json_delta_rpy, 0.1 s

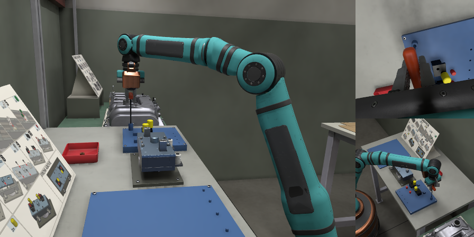R 730 -401 1038, 0 0 -100, -97 -26 0, 17. Camera 450 753 1241, 7 -97 -23, -100 -8 3

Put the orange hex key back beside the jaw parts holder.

{"arm": {"position": {"x": 0.3, "y": -0.1, "z": -10.1}, "grip": 0.00}}
